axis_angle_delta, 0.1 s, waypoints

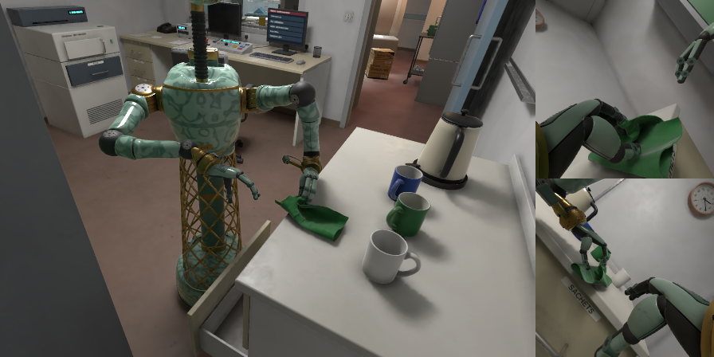R 430 122 929, 36 40 -84, 46 71 54, 81, tips 13 -10 103, 18 89 104, 3 90 105. L 428 292 912, 65 -37 -66, -74 -11 -67, 24, tips 13 -21 104, 18 -57 105, 4 -58 105. Camera 1094 84 1440, -82 13 -56, 12 99 6

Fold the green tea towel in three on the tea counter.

right position: -0.7 2.4 -0.4; rotation: 0.97 0.23 0.10 5.4; thumb: 0.0 0.0 0.0; index: 0.0 0.0 0.0; middle: 0.0 0.0 0.0
left position: 0.0 0.0 0.0; rotation: 0.56 -0.47 -0.69 0.1; thumb: 0.0 0.0 0.0; index: 0.0 0.0 0.0; middle: 0.0 0.0 0.0
